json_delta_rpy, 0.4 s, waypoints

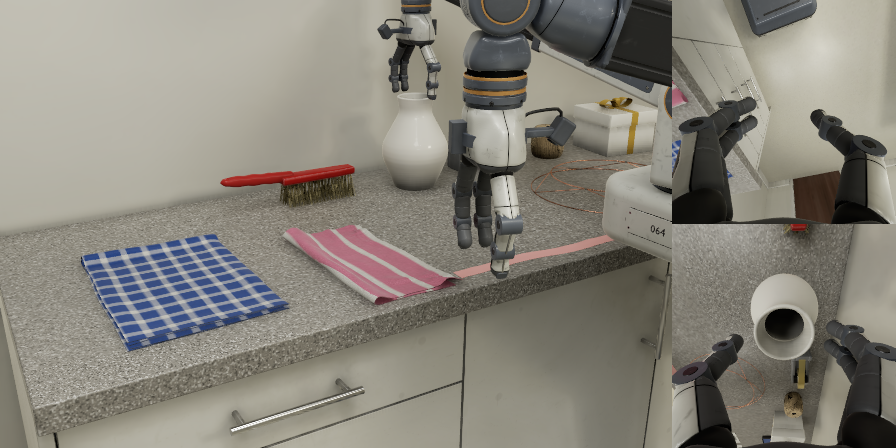R 124 -800 1117, 0 0 -100, 3 -100 0, 92, tips 0 -55 146, 12 54 147, -12 54 146. L 513 -82 1099, 0 0 -100, 35 94 0, 60, tips 0 39 145, 12 -38 147, -12 -38 147. Camera 978 480 1390, -43 -83 -35, -88 47 -3

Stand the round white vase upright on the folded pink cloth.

{"right": {"position": {"x": -0.6, "y": 0.1, "z": -39.3}, "thumb": {"thumb_x": 0.0, "thumb_y": -0.2, "thumb_z": 0.2}, "index": {"index_x": 0.0, "index_y": -0.2, "index_z": 0.5}, "middle": {"middle_x": 0.0, "middle_y": 0.2, "middle_z": 0.6}}, "left": {"position": {"x": 0.2, "y": 0.1, "z": -0.1}, "thumb": {"thumb_x": 0.0, "thumb_y": -0.8, "thumb_z": 0.5}, "index": {"index_x": 0.0, "index_y": -0.1, "index_z": -0.1}, "middle": {"middle_x": 0.0, "middle_y": -0.2, "middle_z": -0.1}}}
